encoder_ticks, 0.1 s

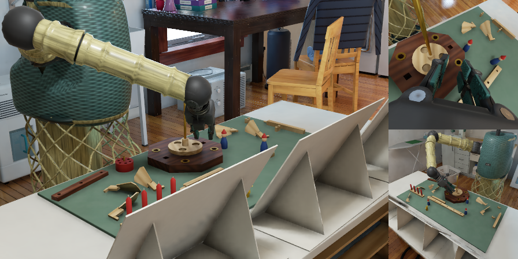R joints 114 41 50 92 -24 -68 -98, 732 -139 123, -36 59 -72, 86 51 -2, 30. Torso joints 571. Base. Camera 1742 -1378 702, -61 72 -34, 77 64 -2
3347,2515,2622,3097,1775,1280,927,30,571,0,0,2048

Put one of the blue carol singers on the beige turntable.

3383,2445,2596,3115,1737,1358,1011,30,571,0,0,2048
